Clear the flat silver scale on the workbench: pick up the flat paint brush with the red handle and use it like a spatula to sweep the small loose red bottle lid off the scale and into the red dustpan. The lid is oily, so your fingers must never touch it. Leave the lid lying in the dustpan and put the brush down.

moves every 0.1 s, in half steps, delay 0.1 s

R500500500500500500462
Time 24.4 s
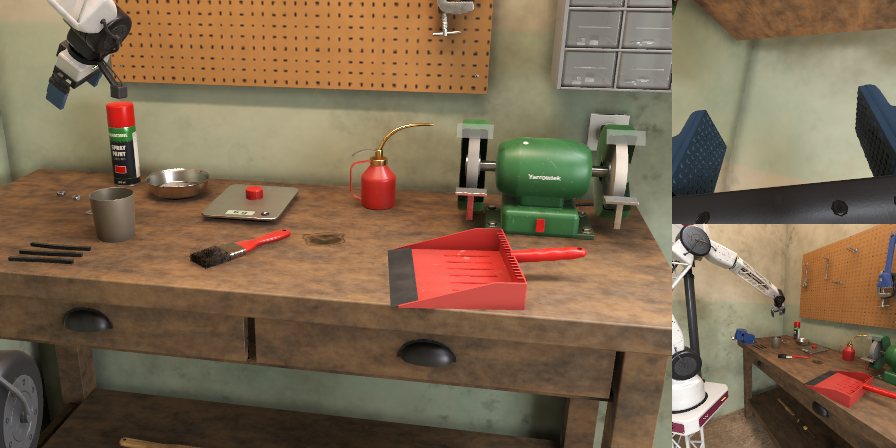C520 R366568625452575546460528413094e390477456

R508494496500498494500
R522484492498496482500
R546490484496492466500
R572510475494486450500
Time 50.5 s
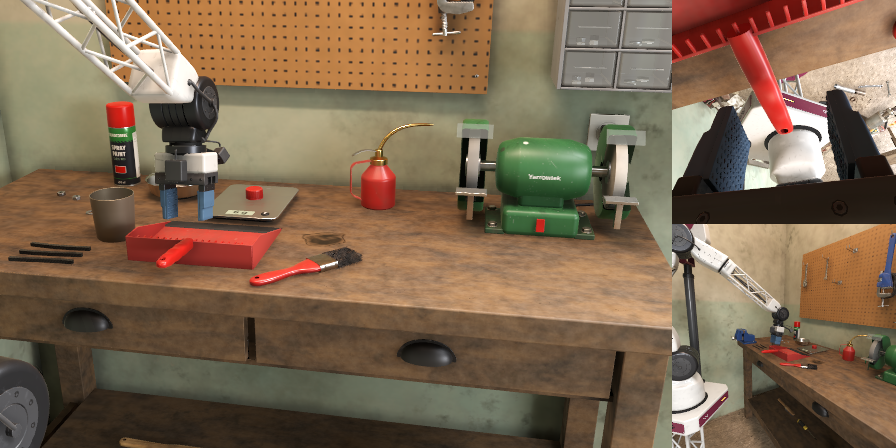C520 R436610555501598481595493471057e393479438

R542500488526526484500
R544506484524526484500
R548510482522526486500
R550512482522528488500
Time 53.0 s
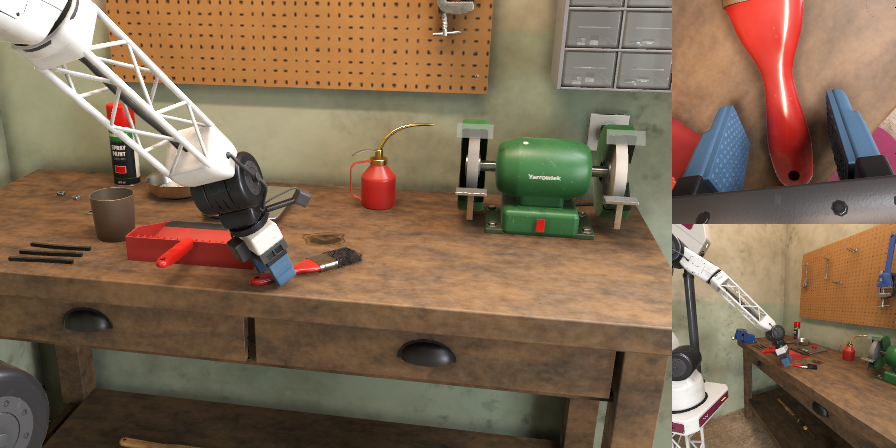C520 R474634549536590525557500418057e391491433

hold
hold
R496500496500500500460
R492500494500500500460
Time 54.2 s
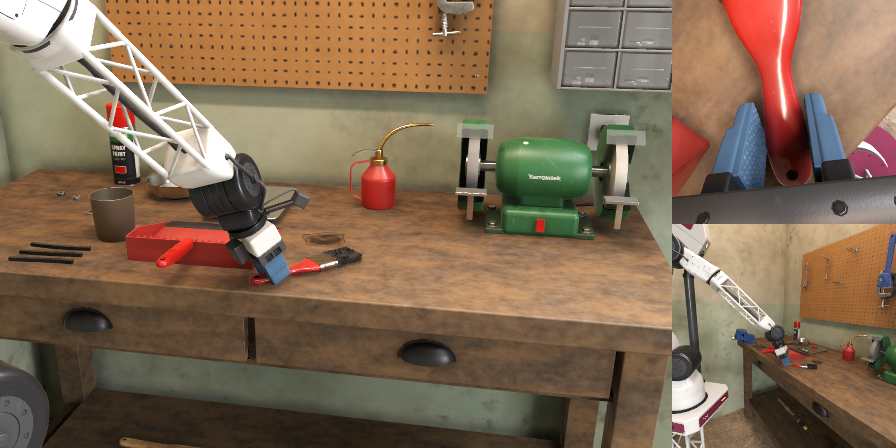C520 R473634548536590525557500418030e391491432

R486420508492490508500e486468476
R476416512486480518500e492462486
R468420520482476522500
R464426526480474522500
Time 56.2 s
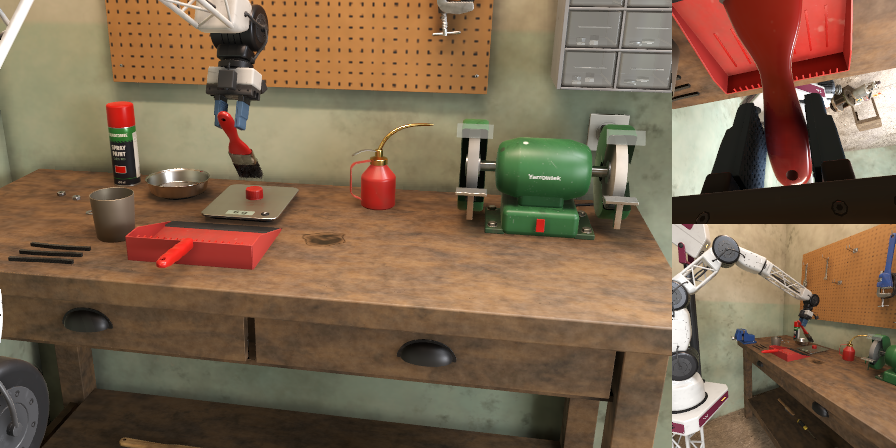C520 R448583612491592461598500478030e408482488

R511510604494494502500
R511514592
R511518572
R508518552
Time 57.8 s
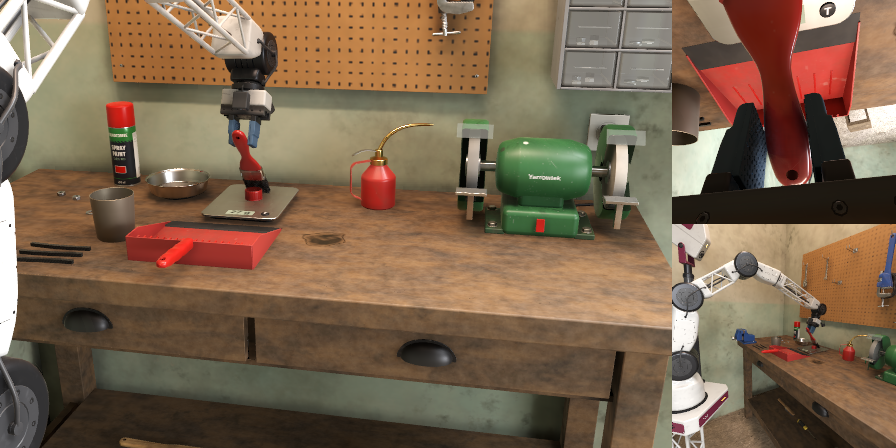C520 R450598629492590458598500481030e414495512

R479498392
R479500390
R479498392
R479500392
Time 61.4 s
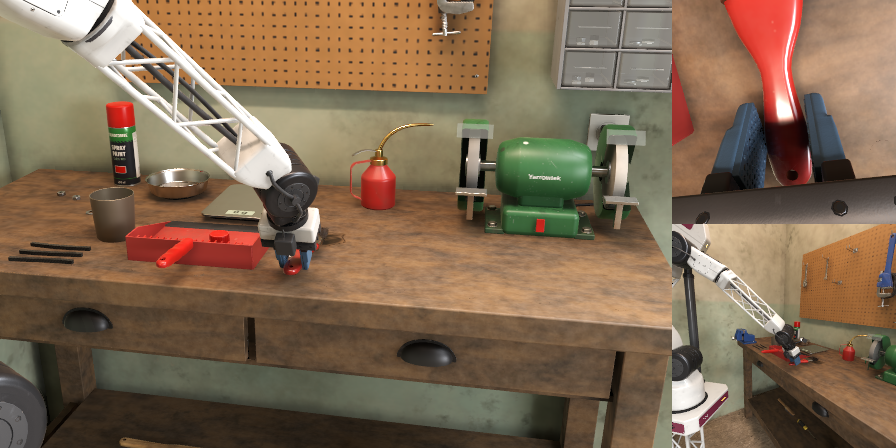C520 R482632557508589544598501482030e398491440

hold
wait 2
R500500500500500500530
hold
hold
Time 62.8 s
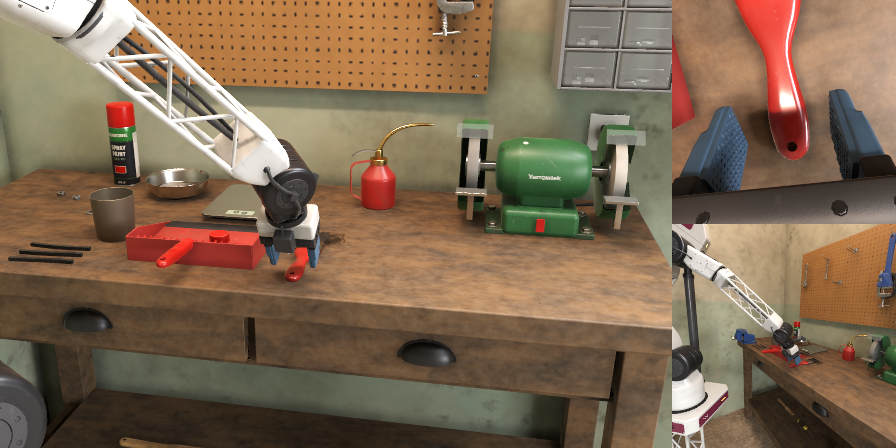C520 R481627553508590544598500481060e394490436

R430432471486502496500
R414442477486502498500
R406450483488500500500
R402458487492500502500e465498428
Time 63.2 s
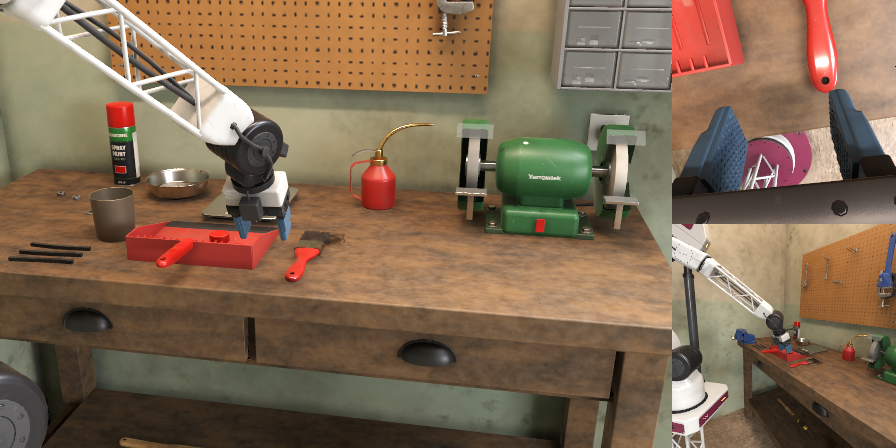C520 R467612546511593536598496481060e383483421

R396466491
R392476497498498504500
R390490503500498506500
R404508509500498506500
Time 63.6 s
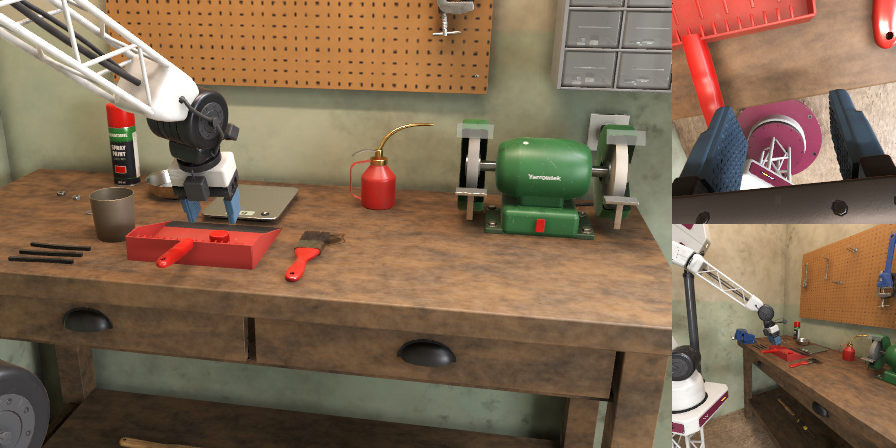C520 R446605544510594533598496481060e377483406

R424534517500498506500
R452548520
R478550520
R494538514
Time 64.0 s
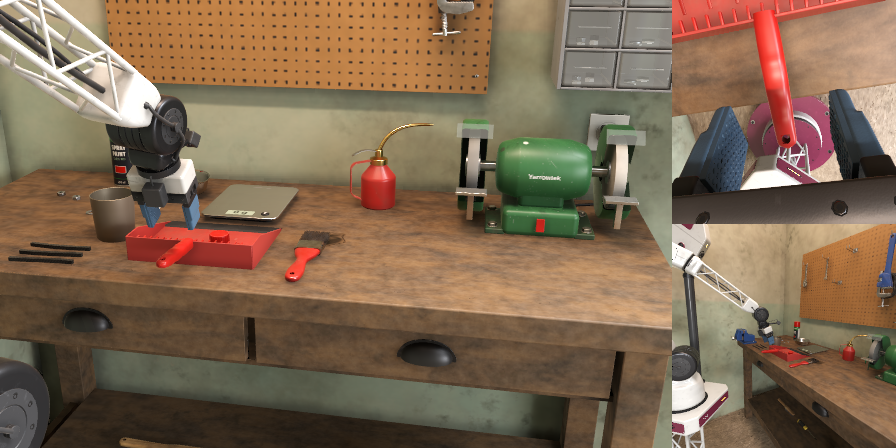C520 R430610547507594533598499482060e381483404

hold
hold
R500500500
hold
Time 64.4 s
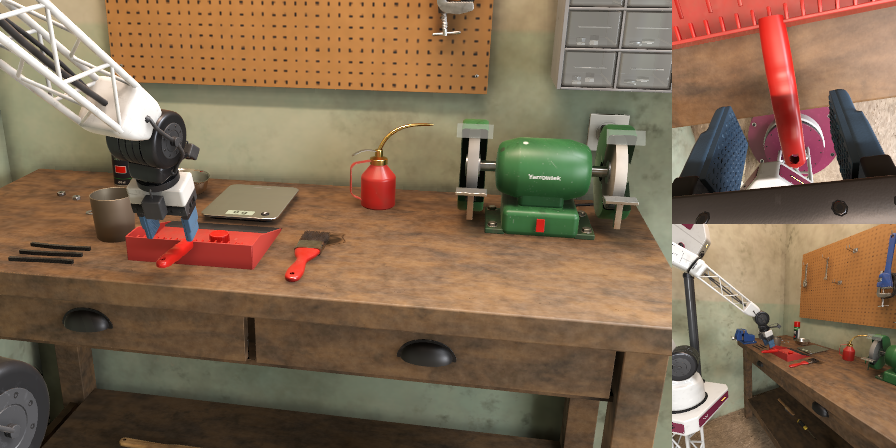C520 R430615549506594533598500482060e382483408

R500512504502500500500
R498532508
R500548512e512510534
R502554516
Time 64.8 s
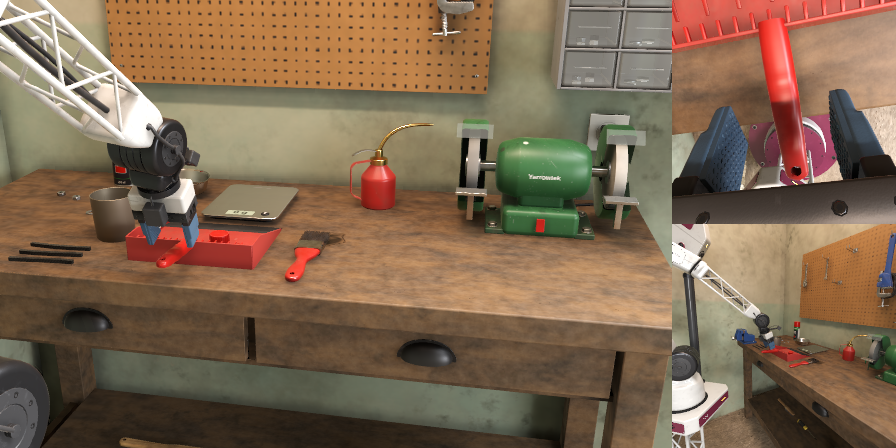C520 R429619550506594534598500482060e383484410

R502550518
R502540516
R502526510
hold
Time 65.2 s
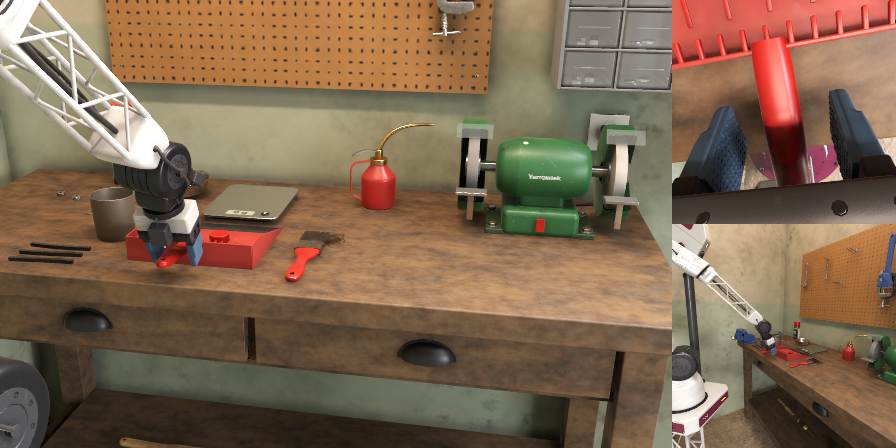C520 R430629553506594534598500482060e386485419

hold
hold
R500500500500500500460
R500500500500500500460
R500500500500500500460
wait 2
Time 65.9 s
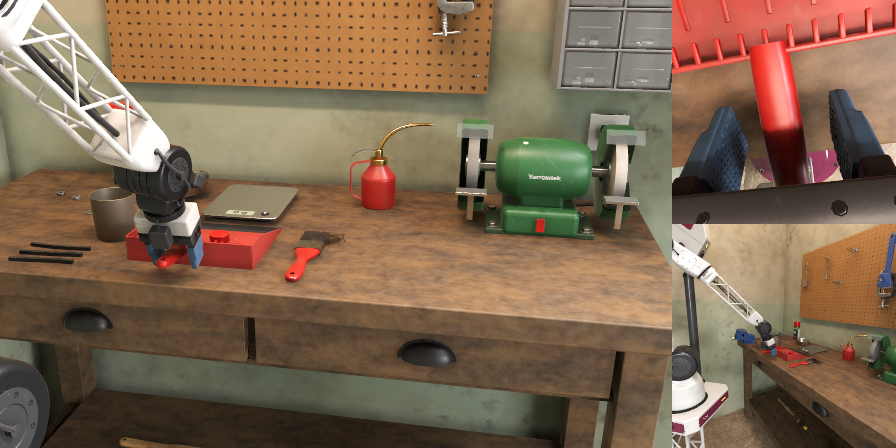C520 R430630554506594534598500482060e387486421

R500500500500500500460
R500500500500500500470
hold
hold
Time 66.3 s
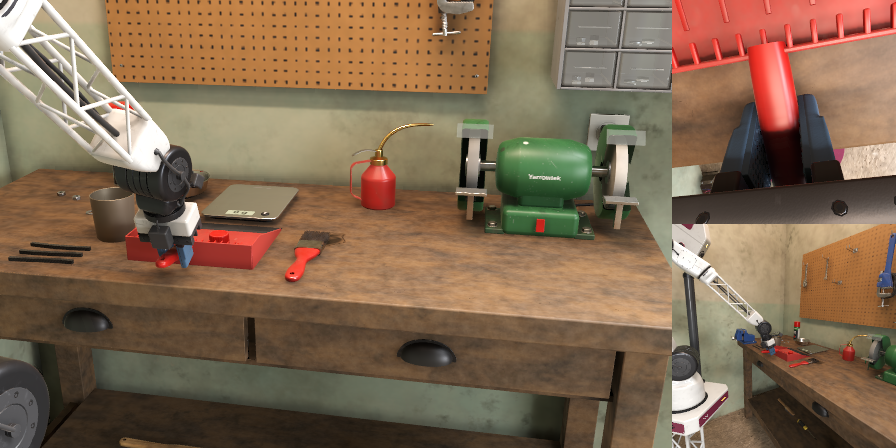C520 R430630554506594534598500482022e387486421

hold
hold
hold
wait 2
R500488500502500500500
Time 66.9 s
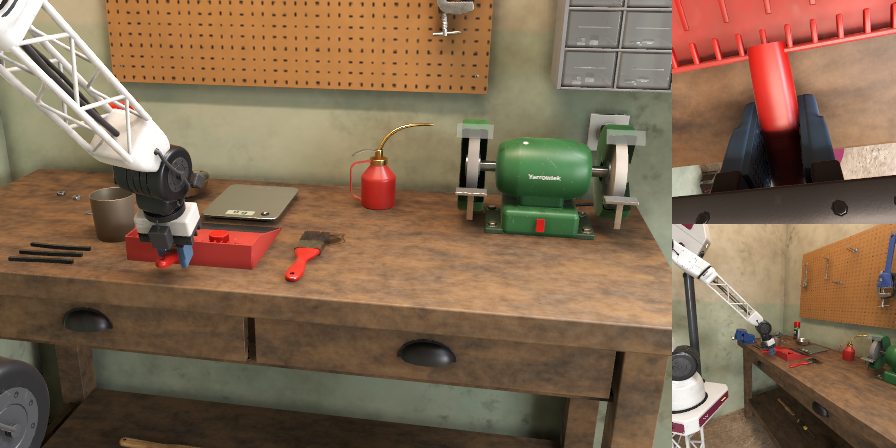C520 R430630554506594534598500482022e387486421

R500466498504500500500
R520452494508494500500
R556450485512484498500
R582460481512476498500
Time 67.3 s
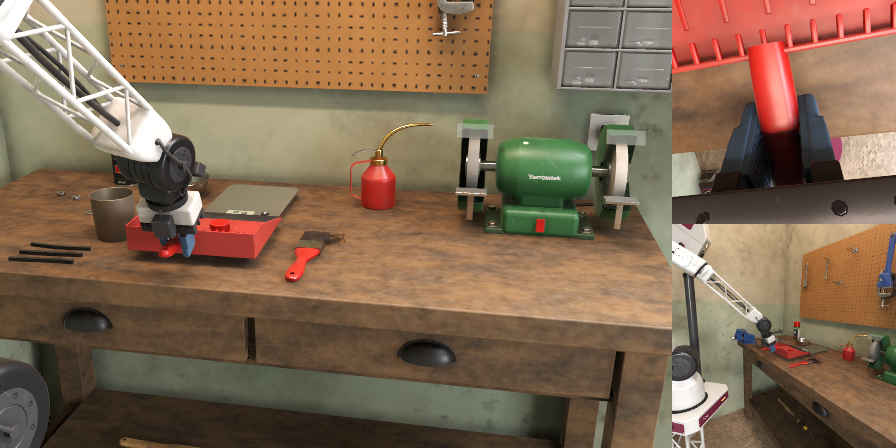C520 R433623552505593536599501486022e385485417

R594474481508474498500
R598482481504472498500e492518522
R604486481502472498500e504518536
R610486483504470498500e516512546
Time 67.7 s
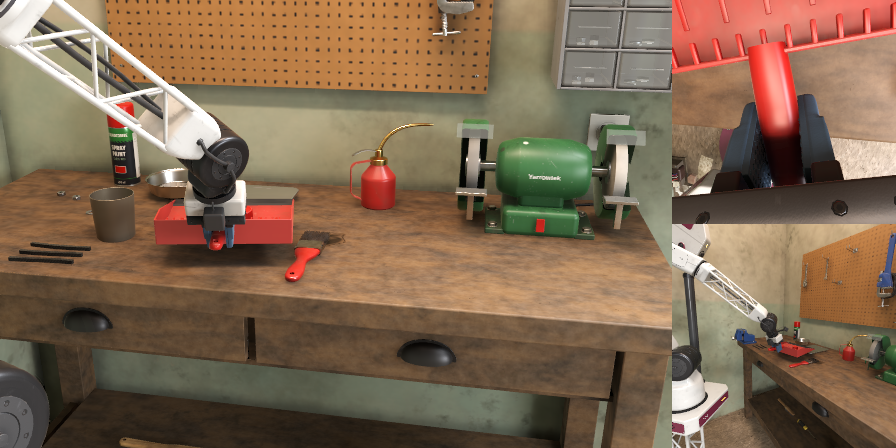C520 R453618548497592540600501507022e382488417

R616490485504470498500e533510556
R622492485502470498500e547510562
R626494487502468500500e561508565
R626494489502468500500e571508565
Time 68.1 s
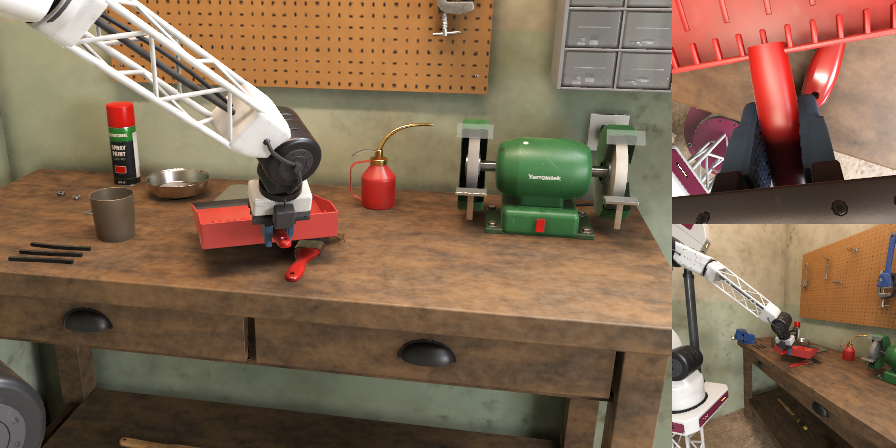C520 R478616545487591539595500530022e388490429

R626496491502468498500e581510563
R626496491502468498500e587512561
R626498493502466500500e595516559
R626500497502466500500e601520557
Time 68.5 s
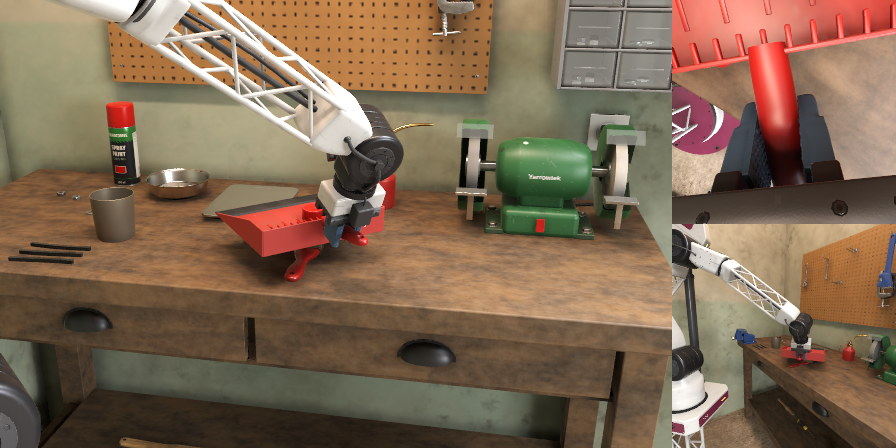C520 R504615543478591534584500554022e405491442

R624502499502468500500e600522553
R618502499502470500500e594532547
R614502503502470500500e592538543
R612502503502468500500e592536543
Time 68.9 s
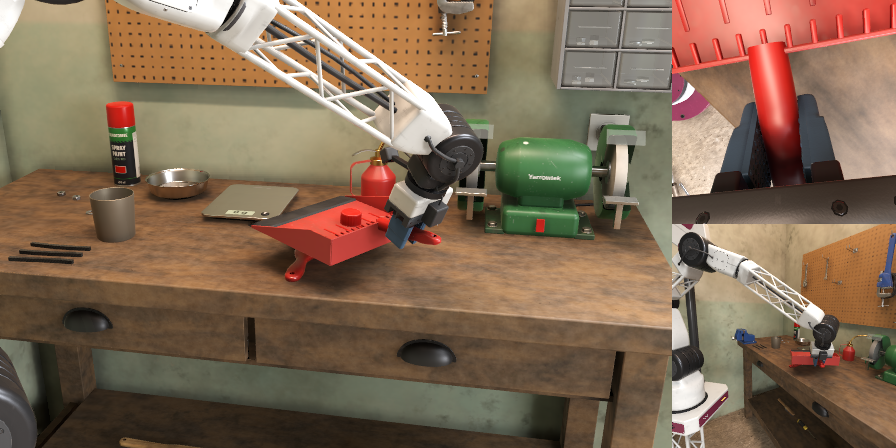C520 R530615543470591528568500573022e425496454

R608504505502468500500
R608504507500470500500
R606506509500470500500
R608510509502466500500e588566537
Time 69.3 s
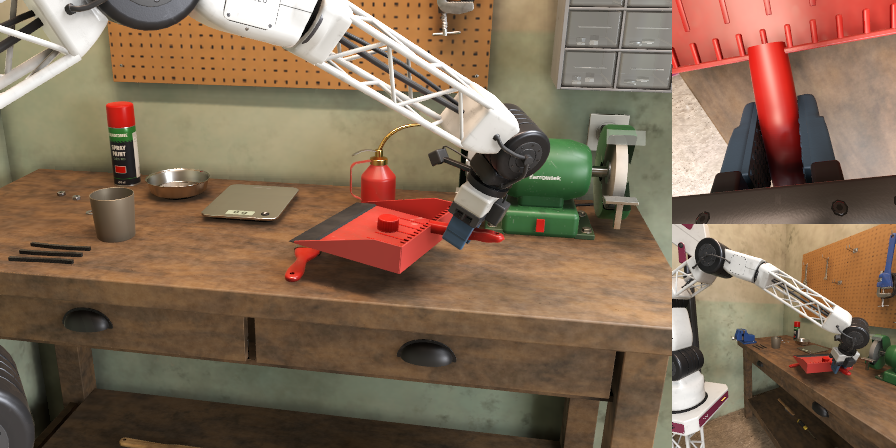C520 R554616544464591520548500588022e445503463

R610512511502464500500e582600533
R610516515502462500500e578620533
R608520519500460498500e576626537
R590530519500464494500e568594535
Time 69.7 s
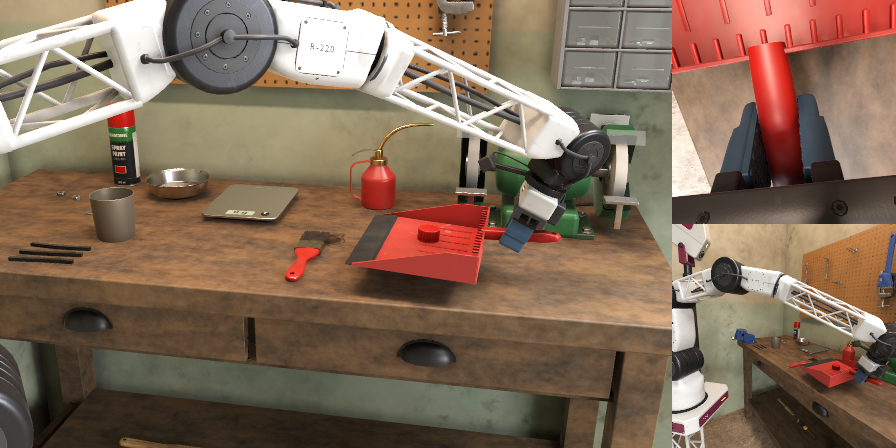C520 R577619546461591509521499598022e463522470

R564540515500474492500e552554530
R536542512500484492500
R514540506500494494500
R500528504
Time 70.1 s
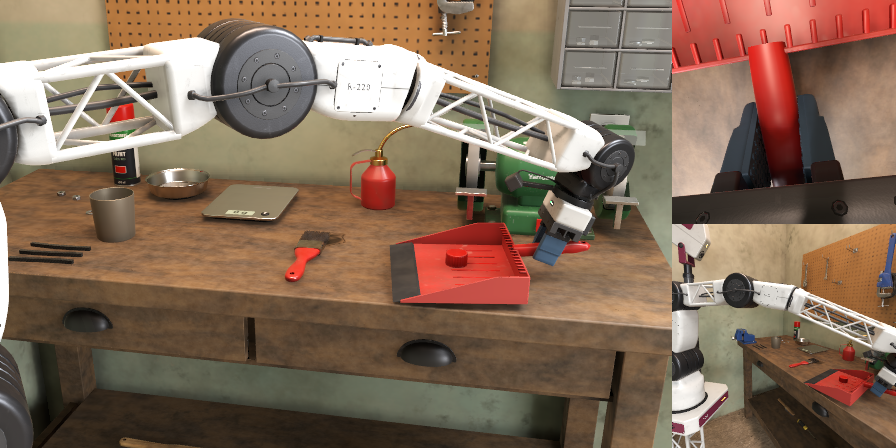C520 R589627549465594502504500600022e474536476

R498512502
hold
hold
R500498500
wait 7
R500500500500500500538
hold
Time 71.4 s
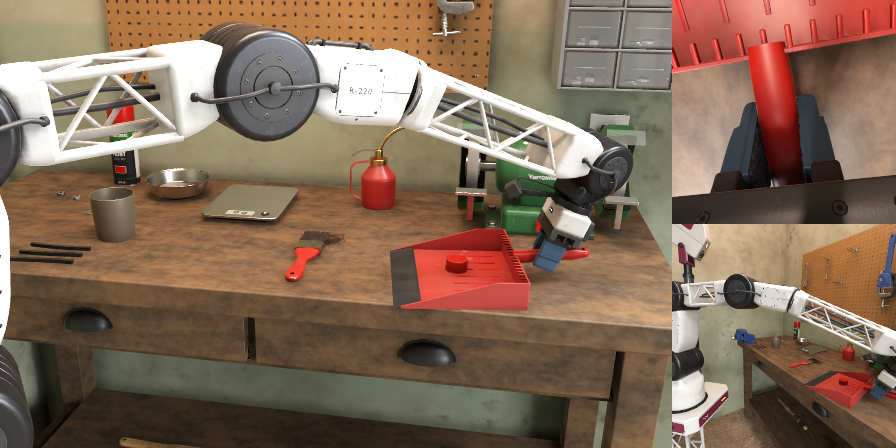C520 R589629549465594502504500600022e475537477

hold
hold
hold
hold
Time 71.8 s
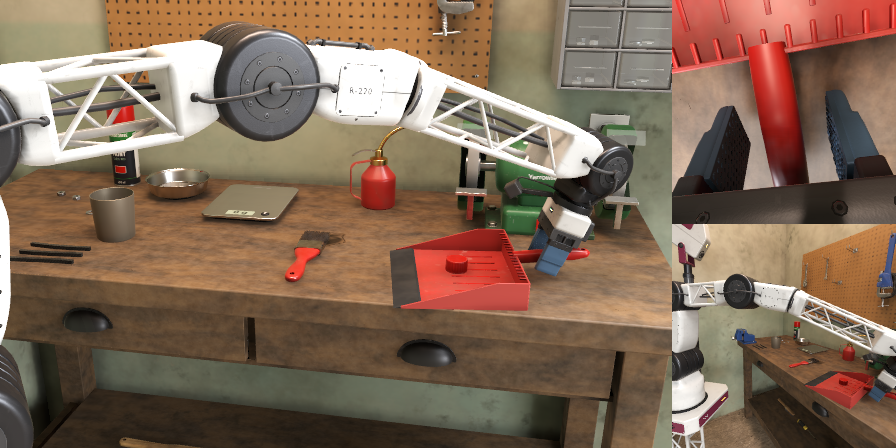C520 R589629549465594502504500600060e475537477

hold
R506484500
R514462500
R520438498500500498500
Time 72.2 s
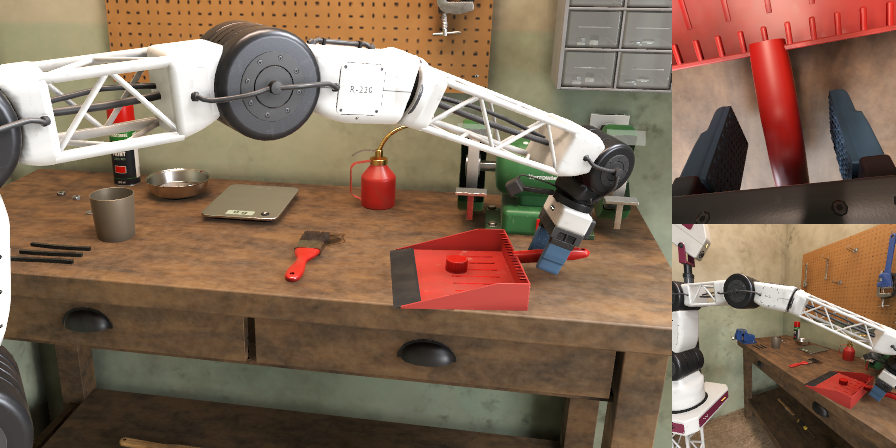C520 R590627549465594502504500600060e475537477

R522428494502500494500
R514432486504500484500
R498452478506500474500
R486460472508502466500
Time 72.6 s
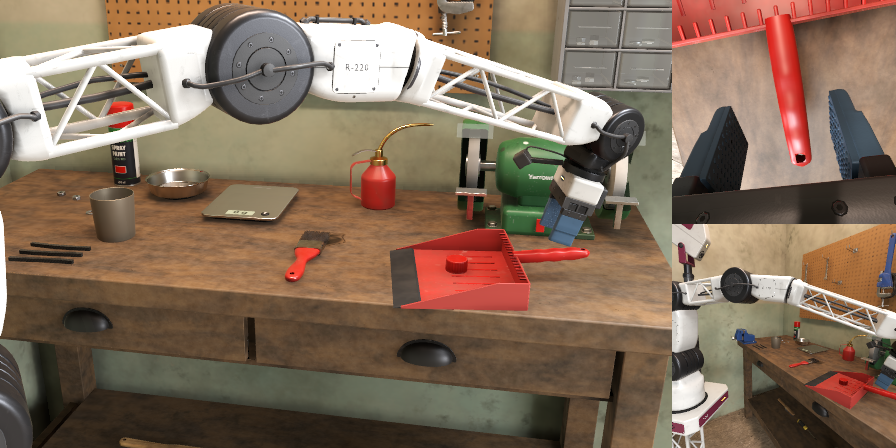C520 R593614547473596503504498600060e473531475

R478462464508502464500e420430457
R468454454506502466500e416400453
R455448444506502468500e412388449
R447448436504500476500e410398447
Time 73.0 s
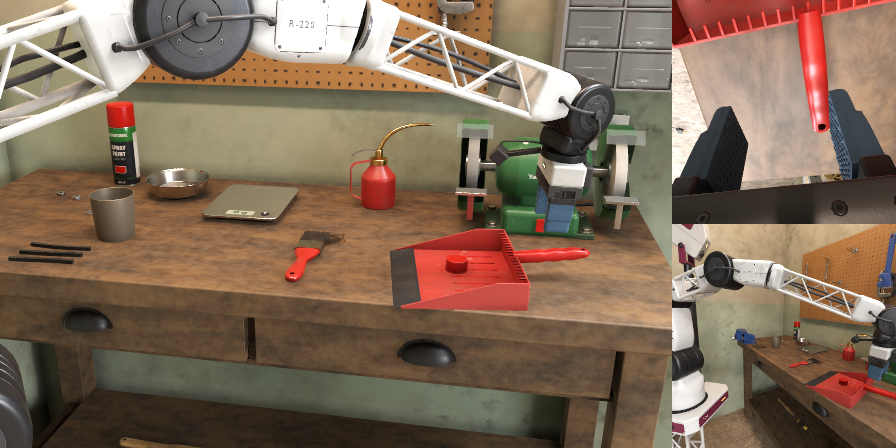C520 R588605538498600509504491600060e457517466

R441448435502500484500e412426449
R439454435502500490500
R441458437500500494500
R451476444500500496500
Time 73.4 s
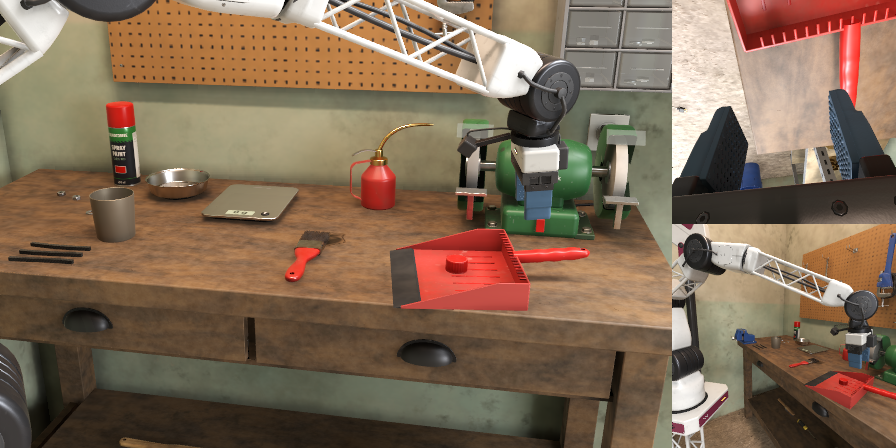C520 R576595524510599511503488599060e438500455

R462496456500500496500
R476506474
R490502490500500498500
hold
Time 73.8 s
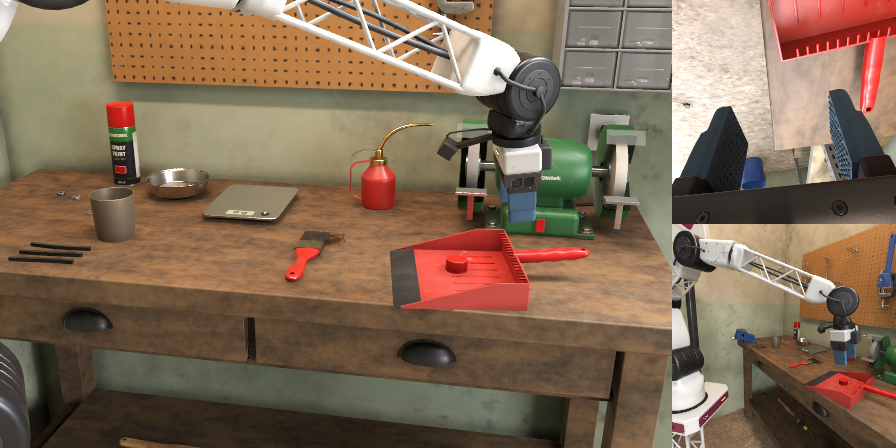C520 R569593517512599511502488599060e427497448

hold
hold
hold
hold
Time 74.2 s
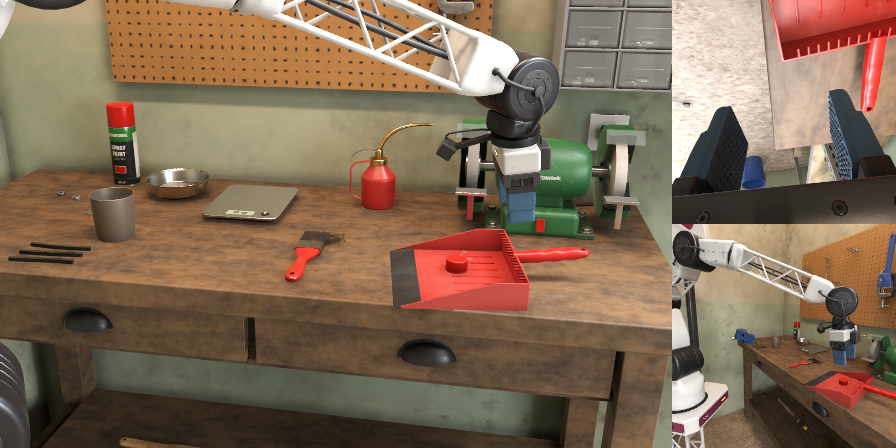C520 R569593516513599511502488599060e427497448

hold
hold
hold
hold
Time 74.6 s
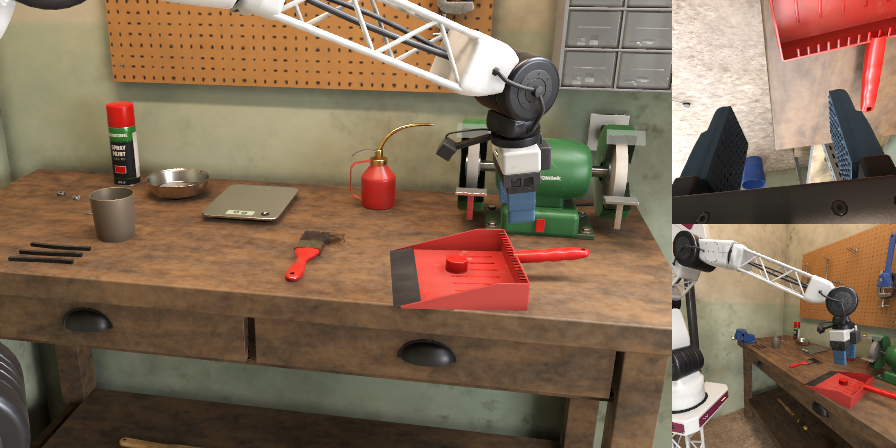C520 R569593516513599511502488599060e427497448

hold
hold
hold
hold
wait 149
done
